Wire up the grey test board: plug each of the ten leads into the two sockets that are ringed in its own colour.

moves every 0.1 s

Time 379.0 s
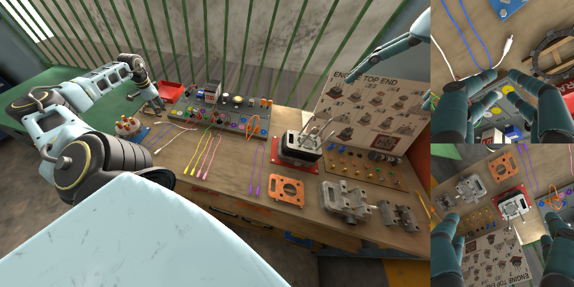C554 R586541318500600500426500567112t519434631i519566631m481566631r481434631e568514248 L426619391511599507443500582013t519515631i519486631m481486631r481515631e400558312 E543554

L464519489495535510500
L465520489496535510500
L470520490498531509500
L476517492499526507500
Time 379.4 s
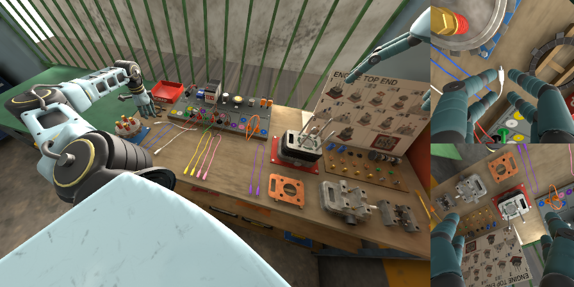C554 R586541318500600500426500567112t519434631i519566631m481566631r481434631e568514248 L414626387502600500479500598013t519515631i519485631m481485631r481515631e401557313 E543554

L485510494499516505500
L493504497500508503500
L498500498
hold
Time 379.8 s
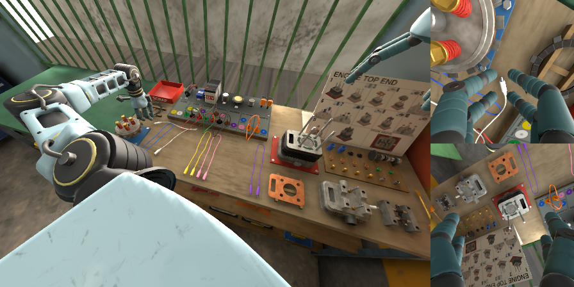C554 R586541318500600500426500567112t519434631i519566631m481566631r481434631e568514248 L411628387498600500489500599013t519515631i519485631m481485631r481515631e401556312 E543554

hold
L508514501
L514528503
L514532503
